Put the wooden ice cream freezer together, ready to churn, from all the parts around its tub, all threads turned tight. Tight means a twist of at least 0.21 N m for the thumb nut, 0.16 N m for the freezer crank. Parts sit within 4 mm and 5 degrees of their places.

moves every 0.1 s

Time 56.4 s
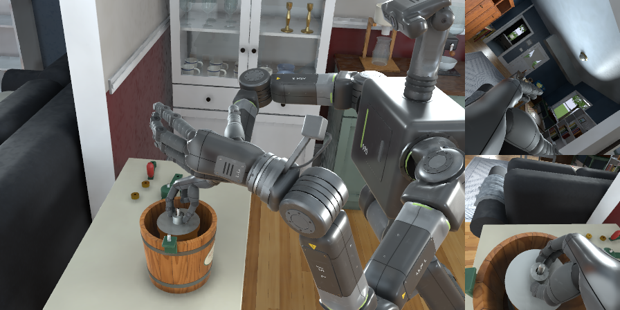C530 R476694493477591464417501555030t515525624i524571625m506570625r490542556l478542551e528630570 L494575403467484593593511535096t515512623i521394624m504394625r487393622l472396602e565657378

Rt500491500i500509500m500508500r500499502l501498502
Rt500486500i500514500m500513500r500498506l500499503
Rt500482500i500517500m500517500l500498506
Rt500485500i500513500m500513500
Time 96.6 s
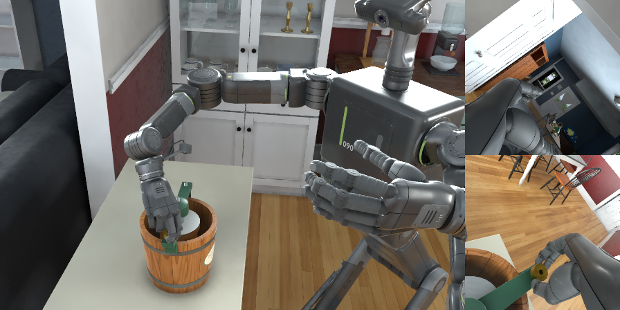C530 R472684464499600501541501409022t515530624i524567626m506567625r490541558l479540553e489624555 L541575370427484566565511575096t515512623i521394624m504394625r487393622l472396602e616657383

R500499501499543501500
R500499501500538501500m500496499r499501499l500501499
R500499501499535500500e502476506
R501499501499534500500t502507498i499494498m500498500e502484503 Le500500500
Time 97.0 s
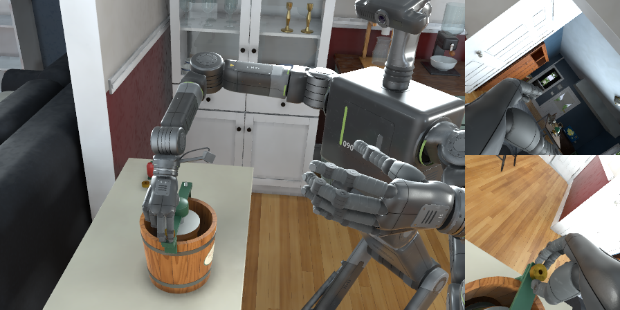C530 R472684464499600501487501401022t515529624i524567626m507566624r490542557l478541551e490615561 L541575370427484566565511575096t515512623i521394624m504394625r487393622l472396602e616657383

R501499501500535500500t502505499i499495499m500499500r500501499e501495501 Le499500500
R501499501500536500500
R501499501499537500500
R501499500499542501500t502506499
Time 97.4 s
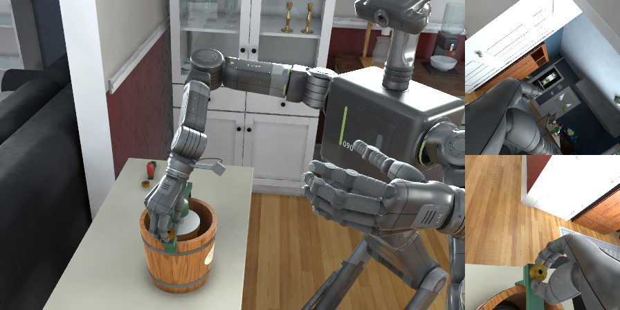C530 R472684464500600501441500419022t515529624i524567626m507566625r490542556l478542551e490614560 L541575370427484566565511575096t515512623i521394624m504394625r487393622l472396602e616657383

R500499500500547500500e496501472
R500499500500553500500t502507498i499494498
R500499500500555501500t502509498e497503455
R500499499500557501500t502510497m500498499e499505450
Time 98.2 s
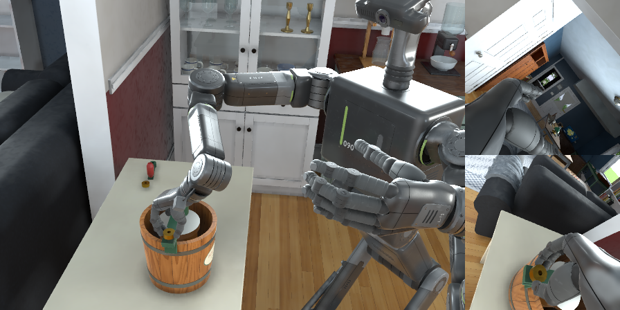C530 R472684464500600500415499552022t513528624i524565625m507565625r490542556l478542551e492618528 L542574370427484566565511575096t515512623i521394624m504394625r487393622l472396602e616656383

R500500501500557500500t505511497e515484451
R499498501500557501500e516489457
R498498501499558500500
R498499502499551500500t505510498e512510474
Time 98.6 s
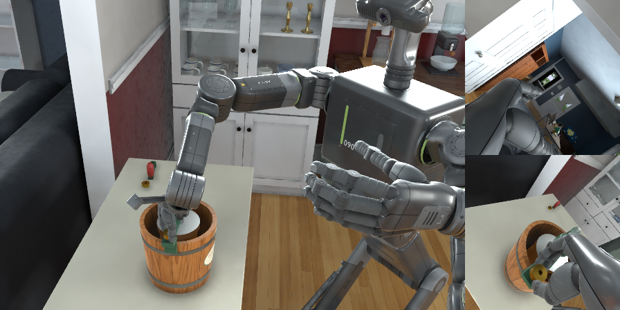C530 R473684463499600501477499597022t514529624i524566625m507566625r490542556l478542551e498616511 L542575370427484566565511575096t515512623i521394624m504394625r487393622l472396602e616656383

R498499502499540500500
R498498502499525500500
R499499502
hold
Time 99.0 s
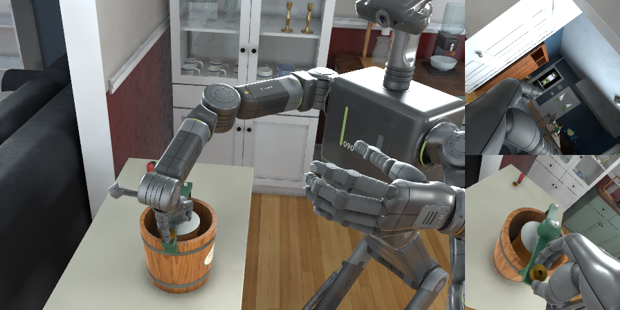C530 R472684463499600501516499599022t514529624i524566625m507566625r490542556l478542551e500619506 L541575370427484566565511575096t515512623i521394624m504394625r487393622l472396602e616657383

Rt506511497
hold
R500499502500500500500
R500499502
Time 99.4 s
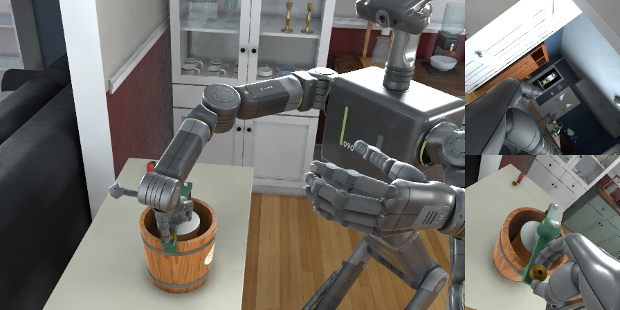C530 R473684463499600501516499599022t515529624i524566625m507566625r490542556l478542551e500619506 L541575370427484566565511575096t515512623i521394624m504394625r487393622l472396602e616657383

hold
hold
Rt503508498i499496499
R498500503499499499500t501503500i500499500m500499500
R498500503499489499500t500499500i500501500m500501500
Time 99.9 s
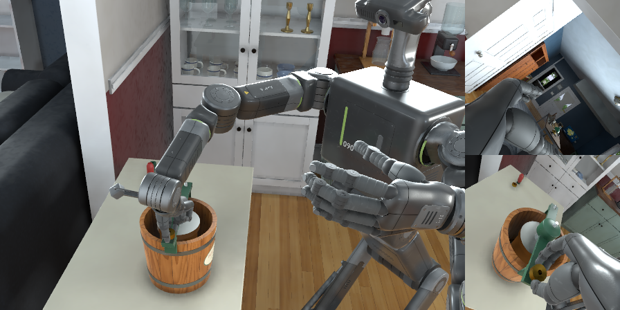C530 R473684464499600502515499599022t515528624i524566625m507565625r490542556l478542551e500619506 L541575370427484566565511575096t515512623i521394624m504394625r487393622l472396602e616657383

R498500502499477499500t500499500i500501500m500502500
R499499502499462500500t501499500i500502500m500503500
R500499501499452500500t501499500i500503500m500503500
R501499501500447499500t500495500i500505500m500505500r500499501l500499501e491478525
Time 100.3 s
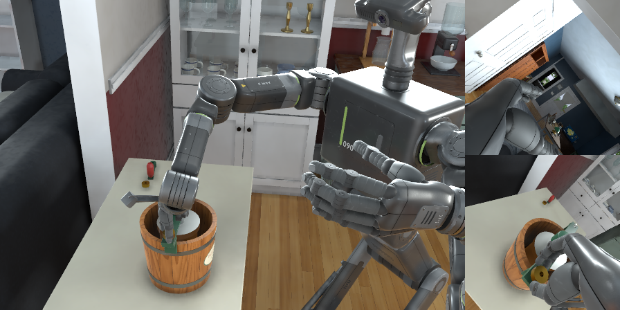C530 R472684464499600500468499595028t516526624i524569625m507569625r490542556l478542551e497614513 L541575370427484566565511575096t515512623i521394624m504394625r487393622l472396602e616657383

R502499501501447499500t499494500r500497503l500499504
R502499502500447500500r500498506l500499503
R501499502500446500500t499498500l501499505e492482538
R501499502500446499500r500500503l501499504
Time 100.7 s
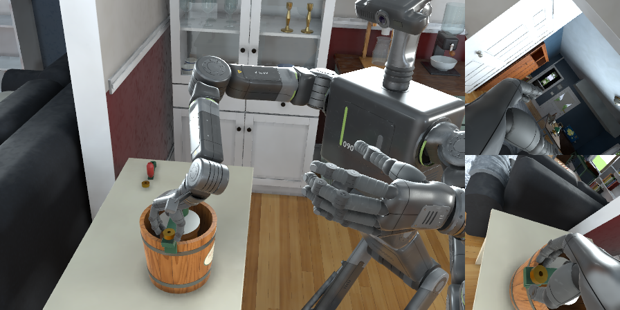C530 R472684464499600500411499546037t515520624i524572625m507573625r490540561l478540555e493607526 L541575370427484566565511575096t515512623i521394624m504394625r487393622l472396602e616657383

R501499502500447499500t500501500r500500502l501499504
R501499502500447500500r500500502l500500502e496492545
R501499502500445500500r500500502l500500502
R500499502500446500500r500500502
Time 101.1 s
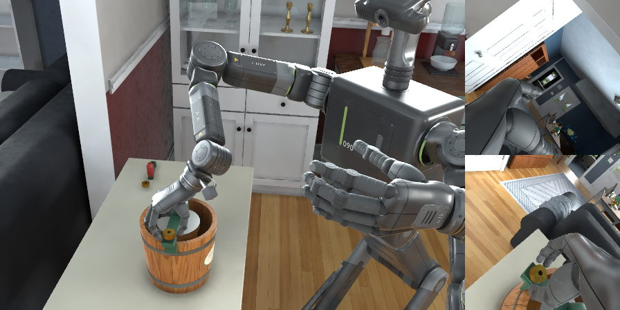C530 R472684464499600501404500472036t515521624i524572625m507573625r490540564l478539559e491603543 L541575370427484566565511575096t515512623i521394624m504394625r487393622l472396602e616657383

R500499502500448499500r500500502e502499539
R499499502500455500500
R499498501499463500500e504489515
R500499501499467499500
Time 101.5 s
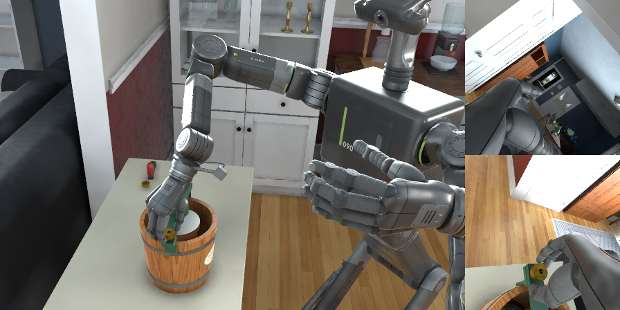C530 R473684465499600501441500419036t515521624i524572625m507573625r490540566l479539560e492602555 L541575371427484566565511575096t515512623i521394624m504394625r487393622l472396602e616657383

R499498501500469499500
R499499501500471500500e498514509
R499498500499473501500e496530514
R500500501500473500500e495540513
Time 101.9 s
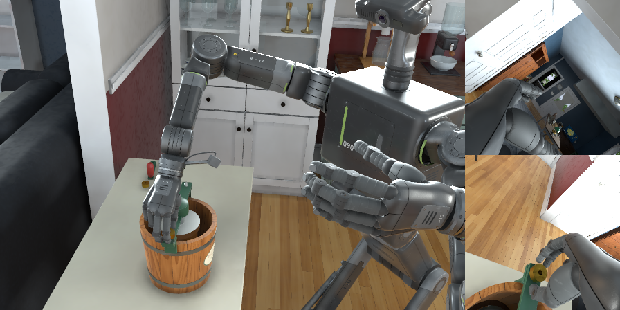C530 R472684464499600501478501403036t515521624i524572625m507573625r490540566l479539560e491605558 L541575370427484566565511575096t515512623i521394624m504394625r487393622l472396602e616657383

R500499502500469500500e496546507
R500499501500464500500e497547498
R500500501500459500500e498544487
R500499501500454500500
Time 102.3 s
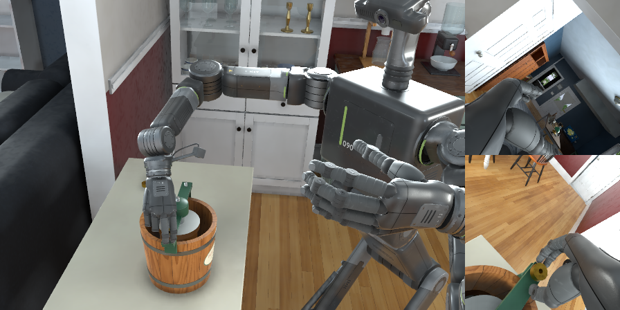C530 R472684464500600501525501403036t515521624i524572625m507573625r490540566l479539560e490623558 L541575371427484566565511575096t515512623i521394624m504394625r487393622l472396602e616657383

R500499500500449500500
R501499499500446500500
R502499500500446500500
R501498500500455500500
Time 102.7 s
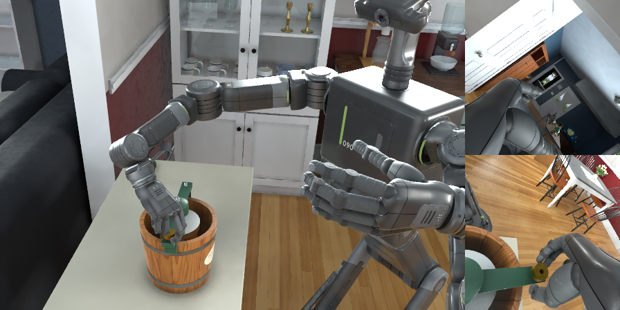C530 R472684464500600500578500437036t515521624i524572625m507573625r490540566l479539560e490629539 L541575370427484566565511575096t515512623i521394624m504394625r487393622l472396602e616657383

R501498501500466500500e505493456
R500498501501481501500
R500498502501492501500
hold
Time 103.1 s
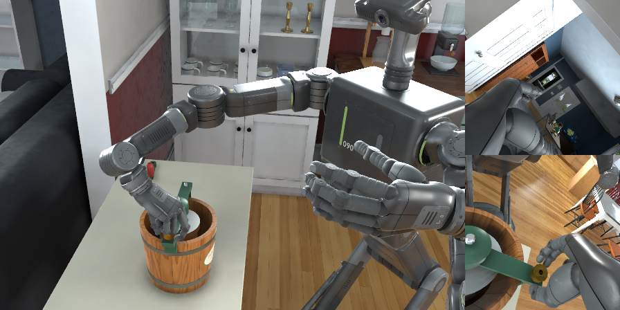C530 R472684464500600500597500474036t515521624i524572625m507573625r490540566l479539560e492627527 L541575370427484566565511575096t515512623i521394624m504394625r487393622l472396602e616657383

R500499502
hold
Rt500505500i500495500m500495500
R500499501499501501500i500490500m500490500
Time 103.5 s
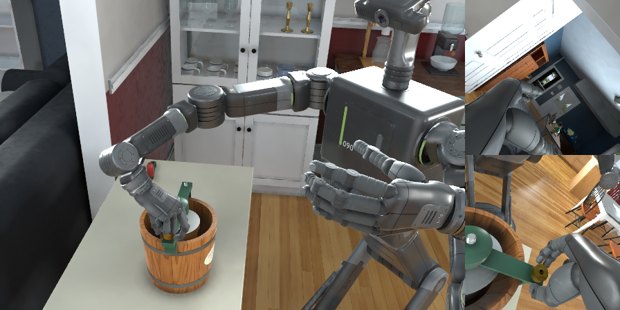C530 R472684464500600501597500474031t515524624i524570625m507570625r490540566l479539560e492627527 L541575370427484566565511575096t515512623i521394624m504394625r487393622l472396602e616657383

Rt500505500i500495500m500495500
Rt500504500i500498500m500498500
R500499502t500504500i500501500m500501500
R500499501500501500500t500502500i500499500m500499500
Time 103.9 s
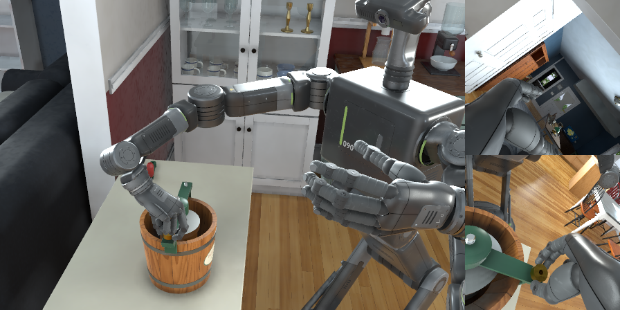C530 R472684464499600500596501474025t515528625i524568626m507568626r490540566l479539560e492627528 L541575370427484566565511575096t515512623i521394624m504394625r487393622l472396602e616657383

R500499501500507500500t500504499i499496499m500496499r500500499l500500499
R500499502500517500500t501507498i499493499m499494498r500500497l500500497
R501499502499530500500t501510497i499493498m499493497l501500497
R500499502499543500500r500500497e495497550
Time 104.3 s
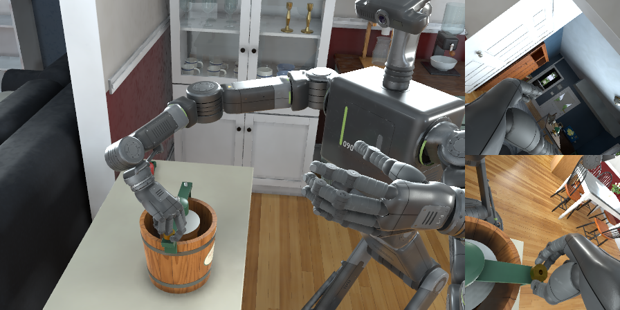C530 R472684464499600500584501446022t515528624i524566625m506566625r490540563l479539557e490628536 L541575370427484566565511575096t515512623i521394624m504394625r487393622l472396602e616657383

R500499502499551500500m500495498r500500497l501501498
R500498502499554500500l501500498
R500498502499552500500r500500497l500500498e503486544
R501498501499545500500l500500498e503478530
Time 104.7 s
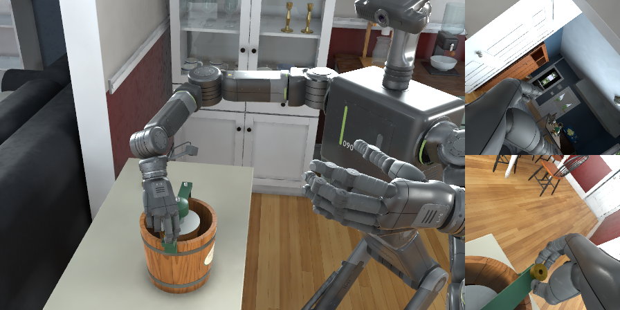C530 R472684464499600501528501404022t515529624i524566625m506566625r490540560l479540555e490624556 L541575371427484566565511575096t515512623i521394624m504394625r487393622l472396602e616657383

R501498501499540500500r500501497l500500498
R500498501499537500500
R500498501499535500500r500501498l500501498
R501498501499534500500
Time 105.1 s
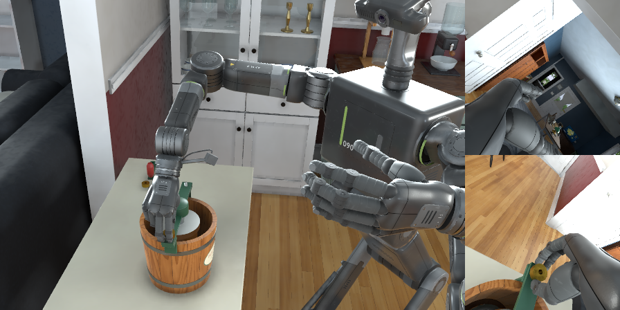C530 R472684464500600501478500402022t515529624i524566625m506566625r490541557l479540552e491616562 L541575370427484566565511575096t515512623i521394624m504394625r487393622l472396602e616657383

R501498501499534500500e500495499 Le500500500
R501498501500536500500r499501499l500501499
R500498500500538500500
R500498500499543501500
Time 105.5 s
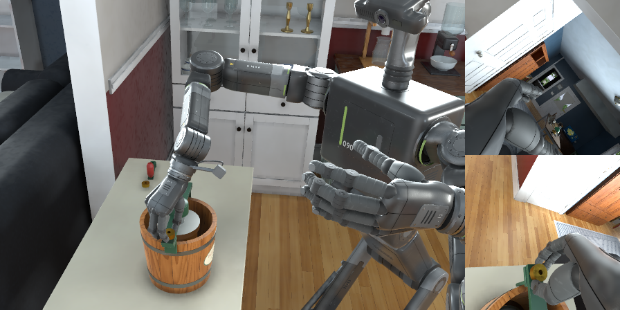C530 R472684464500600501433500426022t515528624i524566625m506565625r490542556l478542551e490615560 L541575370427484566565511575096t515512623i521394624m504394625r487393622l472396602e616657383

R500498500499549501500r500502499
R500498500499553500500e496502461
R500498500500555500500
R500498500500555500500
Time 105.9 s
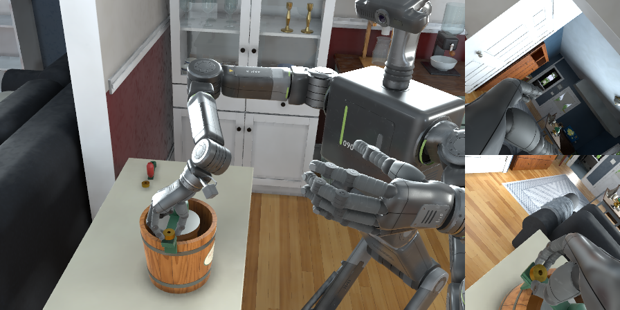C530 R472684464500600500401500489022t515528624i524565625m506565625r490543556l478542551e489616546 L541575370427484566565511575096t515512623i521394624m504394625r487393622l472396602e616657383

R500498500500555500500e503505449
R500498500500555500500
R500498501500555500500e508505452
R500499501500555500500e511494452
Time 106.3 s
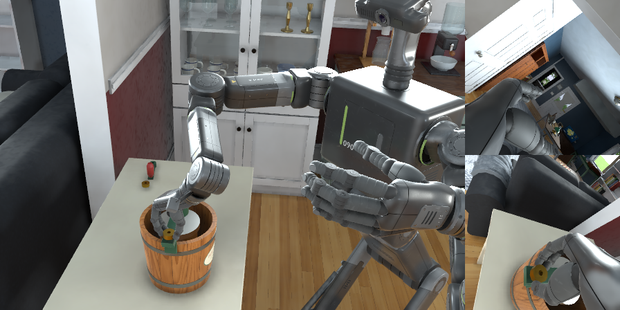C530 R472684464499600500421500561022t514527624i524565625m506565625r490543556l478542551e492619528 L541575370427484566565511575096t515512623i521394624m504394625r487393622l472396602e616657383

R500499501500554500500e514483453
R499498501500555500500t503512497m500497499e515491460
R499498501499555499500
R499498501499550499500e512510471
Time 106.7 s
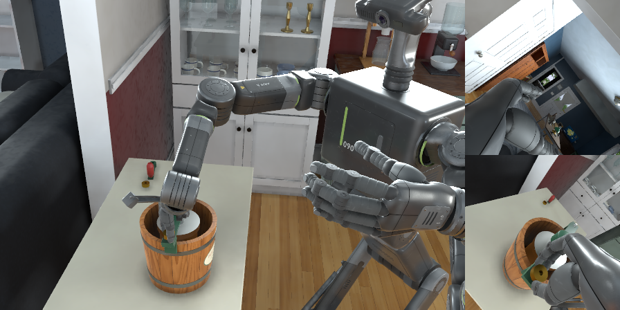C530 R472684463499600500485500599022t514528624i524565625m506566625r490543556l478542551e497617512 L541575370427484566565511575096t515512623i521394624m504394625r487393622l472396602e616657383

R499498502499540499500e510505478
R499498502499528500500
R500498502
R500498501499504500500t503509498i499496499
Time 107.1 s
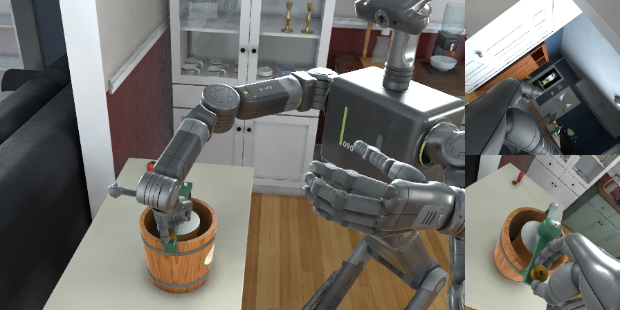C530 R472684464499600500517500599022t515528624i524565625m506566625r490543556l478542551e500619506 L541575370427484566565511575096t515512623i521394624m504394625r487393622l472396602e616657383

Rt503507499i499497500m500496499
hold
Ri499497499
Rr500500501
Rt500503499i500498499m500498499r500500501
R501500502t500499500i500500501m500499500r500500499
R501500502500493500500i500501500m500501500r500500499e500494500
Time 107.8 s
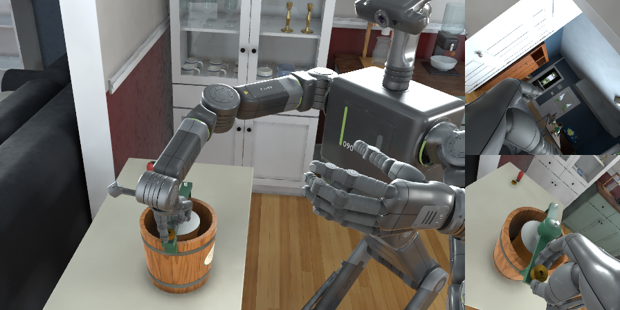C530 R472684464499600500517500598023t516528624i524566626m506567626r490543556l478542551e500619506 L541575370427484566565511575096t515512623i521394624m504394625r487393622l472396602e616657383

R501499501500481500500t500498500i500502500m500502500
R501499501500467500500t500498500i500502500m500503500
R501499502500454500500t500497500i500503500m500503500
R501499502500447500500t499495500i500506500m500504500r500500503l500499503
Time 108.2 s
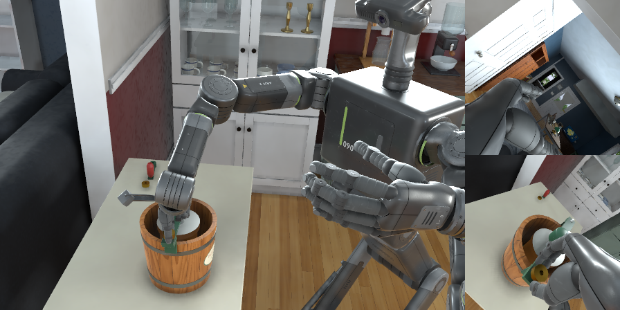C530 R472684463499600500475500597029t516525624i524568626m506570626r490543556l478542551e498614511 L541575370427484566565511575096t515512623i521394624m504394625r487393622l472396602e616657383

R501499502501444500500i500505500r500499504e492477528
R501499502501443500500r500498507l501498506
R501499502501443500500r500499504
R501499502500443500500t500499500r500501503l500500503e492485542
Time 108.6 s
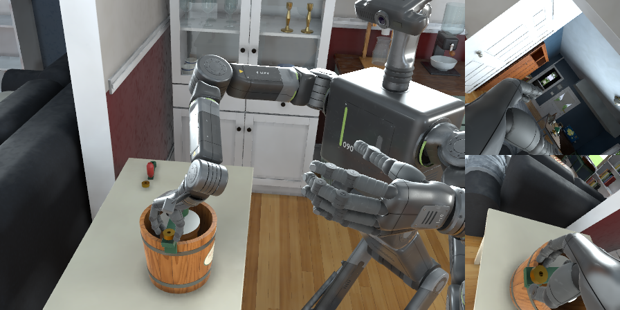C530 R472684464499600500413499550036t515521624i524573626m506573626r490541562l479539557e494606524 L541575370427484566565511575096t515512623i521394624m504394625r487393622l472396602e616657383

R501499502500444500500r500500502l500500502
R501498502500444500500e495492548
R501499502500444500500e497496549
R500499502500445500500r500499501l501500501
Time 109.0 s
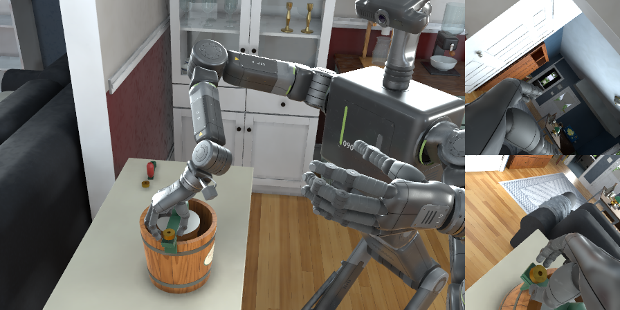C530 R472684464499600500404499473037t515521624i524573626m506573626r490541564l478539559e491602543 L541575370427484566565511575096t515512623i521394624m504394625r487393622l472396602e616657383

R500500502500446500500e502498539
R500500502500451500500r500499501e504492526
R499499501500462499500r500500501
R499497501499470499500e503490505
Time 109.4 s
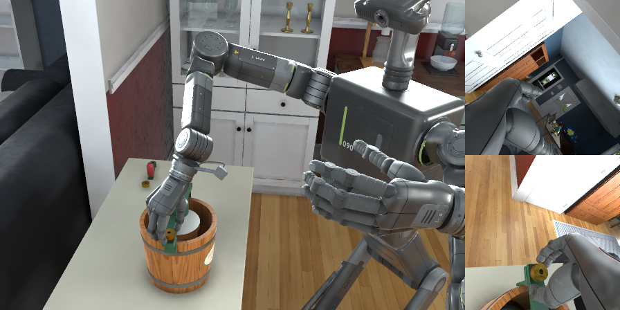C530 R473684464499600501442500418037t515521624i524573626m506573626r490540565l479539559e492600554 L541575371427484566565511575096t515512623i521394624m504394625r487393622l472396602e616657383

R499499501499473500500e501498504
R499498501500474501500i500499500e498513509
R499499501500473500500e495530513
R499499501500472500500e495539515
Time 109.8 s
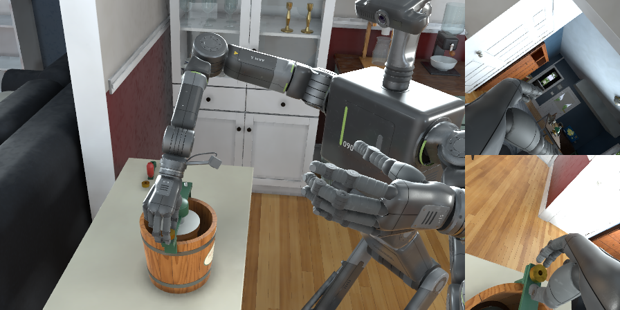C530 R472684464499600501476500403037t515521624i524573626m506573626r490541566l479539559e491604558 L541575370427484566565511575096t515512623i521394624m504394625r487393622l472396602e616657383

R500500502500472500500e496542510 Le500500500
R501500502500471500500e497540503
R500499501500464500500e498543494
R500499500500456501500
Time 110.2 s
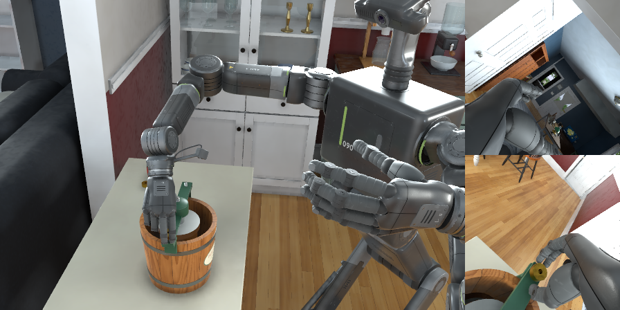C530 R472684464500600500518501402036t515521624i524572626m506573626r490541566l479539559e490620559 L541575371427484566565511575096t515512623i521394624m504394625r487393622l472396602e616657383

R500500500500449500500
R500498500500445500500
R501498500500450500500
R502498500500459501500
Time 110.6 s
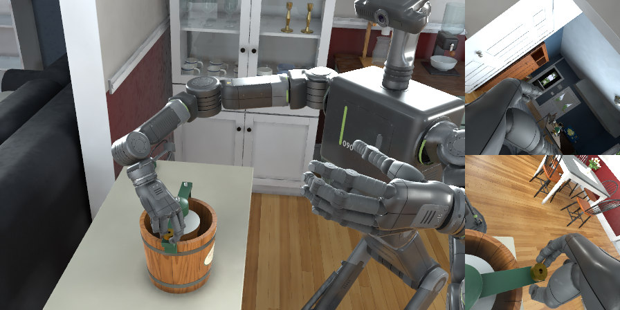C530 R472684464500600500578500438036t515521624i524572626m506573626r490541566l479539559e490628542 L541575370427484566565511575096t515512623i521394624m504394625r487393622l472396602e616657383

R501499501500473501500
hold
R500499502501497500500
hold
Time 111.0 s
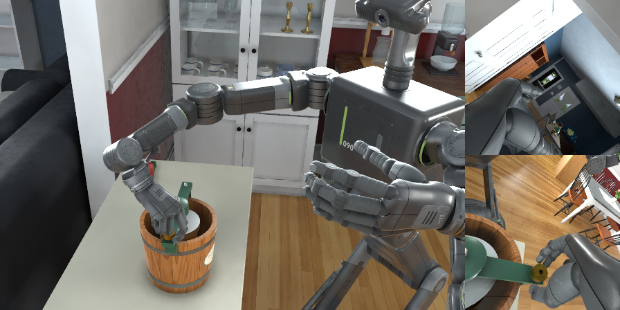C530 R472684464500600500591500458036t515521624i524572626m506573626r490541566l479539559e491628534 L541575370427484566565511575096t515512623i521394624m504394625r487393622l472396602e616657383

hold
Rt500503500i500495500m500496500
Rt500509500i500494500m500494500
Rt500510500i500494500m500494500
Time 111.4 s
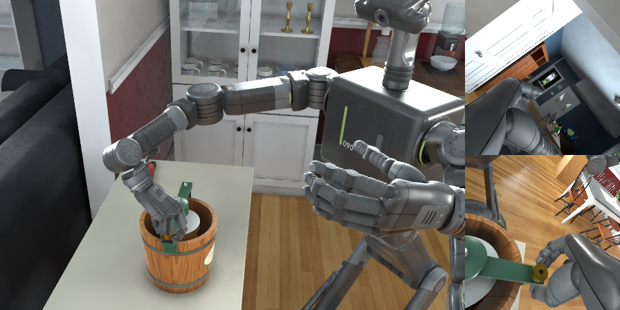C530 R472684464500600500591500458030t515524624i524569626m506570626r490541566l479539559e491628533 L541575370427484566565511575096t515512623i521394624m504394625r487393622l472396602e616657383

R501498501500501500500t500504500i500499500m500494500
Rt500501500i500497499m500498499
R500499501500503500500t500504499i499495499m500497499
R500499501499512500500t501508498i499494499m500496498r500500497l500500497e498497514
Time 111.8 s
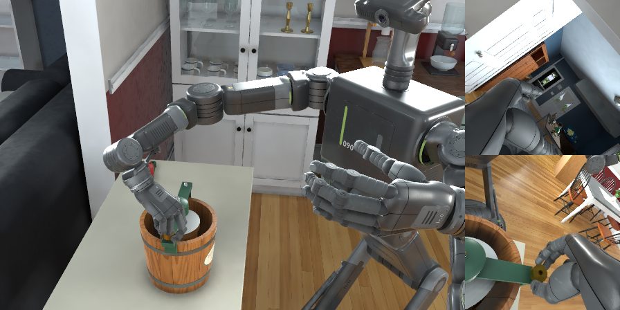C530 R472684464500600500590500456024t515528625i524567626m506567626r490541566l479539559e491628534 L541575370427484566565511575096t515512623i521394624m504394625r487393622l472396602e616657383

R500499502499524501500
R500499502500539501500t501508498i499494499m500496499r500500497
R501499502500549500500t501509498i499493498m500496499r500500497l501500498e500495551
R501499502499550500500t502510498i499492498l501501498
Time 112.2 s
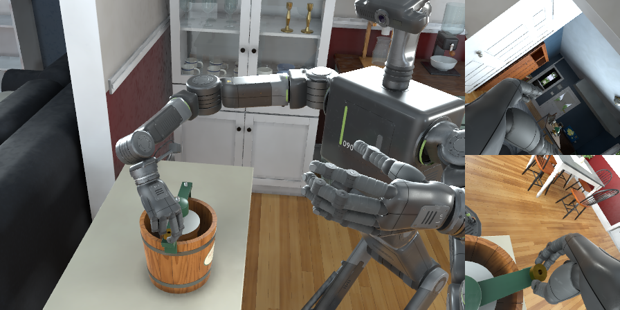C530 R472684464499600501559501419022t514529624i524567626m506565625r490540562l479539556e489627549 L541575370427484566565511575096t515512623i521394624m504394625r487393622l472396602e616657383

R501498502499547500500t502511497r500500497l501501498e503482537
R501498502499543500500t503511497m500496498r500500497l500500498
R501499501499539500500l500500498e503475517
R501499501499536500500r499501498l500500498
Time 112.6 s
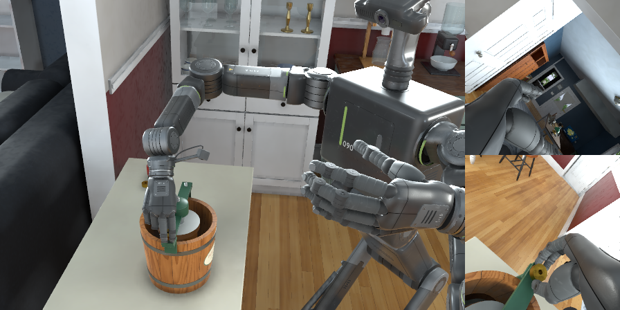C530 R472684464499600501502501400021t514530624i524566626m506565625r491540559l479540553e490619561 L541575370427484566565511575096t515512623i521394624m504394625r487393622l472396602e616657383

R502498501499534500500t503509498m500497499l500501498
R502499501500534500500t503507498i499494498r500501499e501495502
R502499500500535500500t503508498i499493498r500501499l500501499
R501498500500537500500t503510497m500496499r500501499
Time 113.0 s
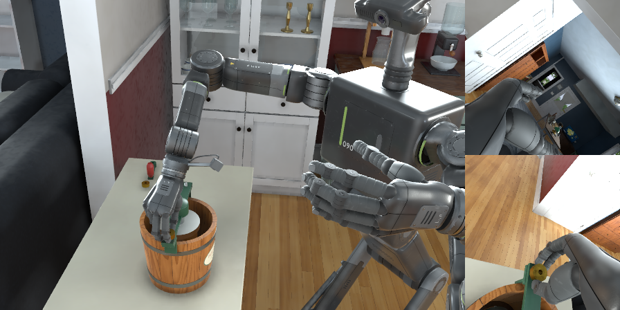C530 R472684464500600501456500410021t514529624i524566626m506565625r490542557l479541551e491615562 L541575370427484566565511575096t515512623i521394624m504394625r487393622l472396602e616657383

R501498500499542500500t504511497i498492498
R501498500499548500500r500501499
R501498499500553500500e495503463
R501498499500555500500i499492498
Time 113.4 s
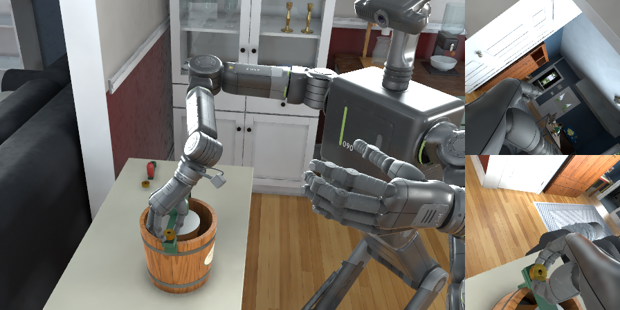C530 R472684464500600500411500454021t515529624i524566626m506565625r490543556l478541551e489616553 L541575371427484566565511575096t515512623i521394624m504394625r487393622l472396602e616657383

R501498499500558500500
R500498499500558500500e502505447
R500498499501558500500
R500498499501558500500e508509450
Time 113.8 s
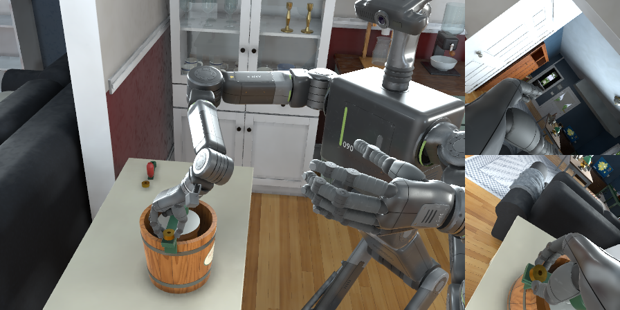C530 R472684464500600499405500531021t514528624i524565625m506564625r490543556l478541551e490619534 L541574370427484566565511575096t515512623i521394624m504394625r487393622l472396602e616656383

R501499500501558500500e511500450
R500499500501558499500e515484451
R500498500500558500500t506512497e516487455
R500498500500558500500e516499463
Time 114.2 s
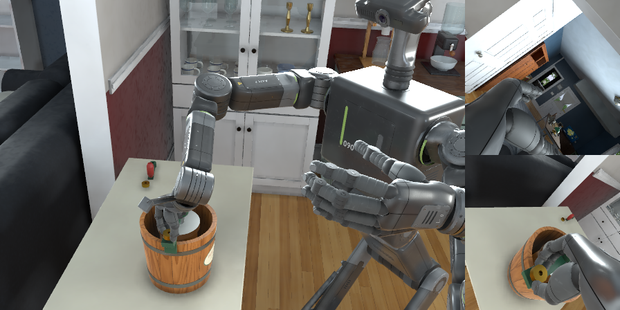C530 R472684464499600500456500590021t513528624i524565625m506565625r490543556l478541551e496616515 L541575370427484566565511575096t515512623i521394624m504394625r487393622l472396602e616657383

R500498501500552499500t507513497
R500498501499542499500e510506476
R500498501499527499500
R500498501499513500500
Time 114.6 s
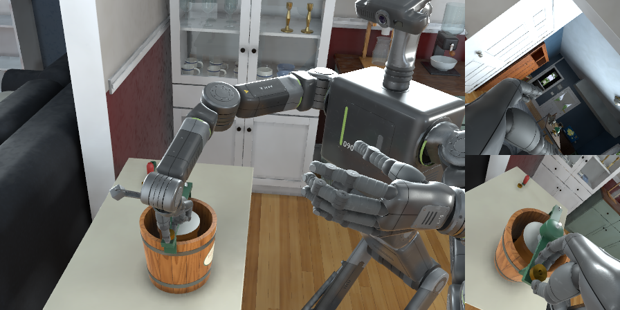C530 R472684463499600500513500599021t515529624i524566626m506565625r490543556l478541551e500618506 L541575370427484566565511575096t515512623i521394624m504394625r487393622l472396602e616657383

hold
hold
R500498502500500499500
hold
hold
